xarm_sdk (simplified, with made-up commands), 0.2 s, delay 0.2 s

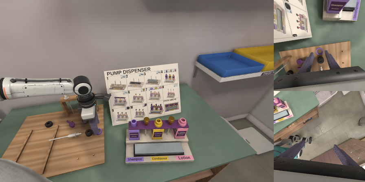R 297 -412 387, 0 0 -100, 0 -100 0, 128. L 384 384 59, 0 0 -100, -77 -63 0, 51. Base. Head 26 38. Camera 148 38 576, 71 34 -62, 44 -90 0
right.set_servo_cartesian([297.1, -412.0, 386.9, -179.9, 0.0, 0.0])
right.set_gripper_position(850)
left.set_servo_cartesian([383.7, 383.5, 58.8, 180.0, 0.1, -50.8])
left.set_gripper_position(337)
base.move(0.0, 0.0, 0.0)
head.move(25.9, 38.0)

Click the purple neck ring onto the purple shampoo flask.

right.set_servo_cartesian([297.1, -412.0, 386.7, -179.9, 0.0, 0.0])
left.set_servo_cartesian([383.7, 383.6, 55.8, 180.0, 0.0, -50.3])
